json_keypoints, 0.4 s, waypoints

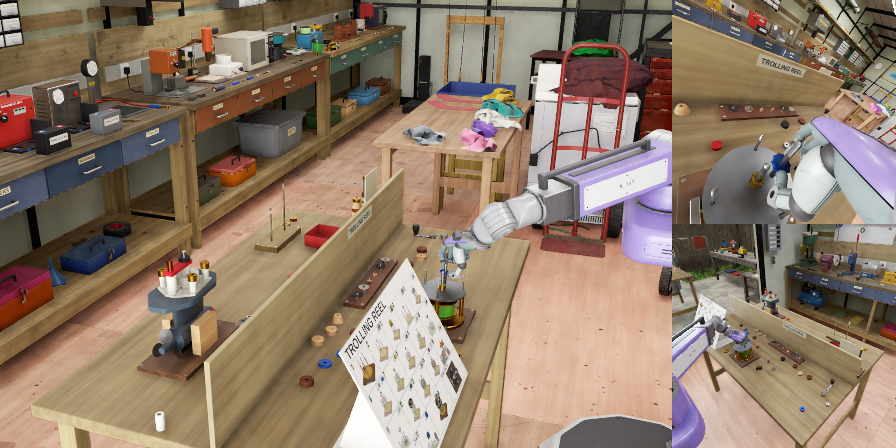R 554 317 127, 20 8 -98, 65 -76 7, 3, tips 17 30 105, 18 64 105, 7 33 71, -8 29 65, -17 31 57. Base. Camera 218 1976 907, 33 -87 -36, -93 -36 0
{"arm": {"points": [529.2, 307.1, 243.7, 546.2, 325.4, 125.7, 561.2, 307.8, 127.4], "thumb": [16.7, 29.8, 104.9], "index": [18.1, 63.5, 104.9], "middle": [6.8, 32.6, 71.3], "ring": [-8.2, 28.7, 64.8], "little": [-17.1, 30.9, 56.9]}, "base": [0.0, 0.0, 0.000]}

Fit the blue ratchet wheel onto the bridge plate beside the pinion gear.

{"arm": {"points": [516.0, 295.2, 204.8, 546.9, 324.3, 92.1, 559.9, 309.1, 93.6], "thumb": [16.5, 32.6, 102.4], "index": [19.3, 56.7, 101.5], "middle": [6.8, 32.7, 71.4], "ring": [-8.6, 29.0, 63.4], "little": [-16.4, 30.8, 57.6]}, "base": [0.0, -0.1, 0.000]}
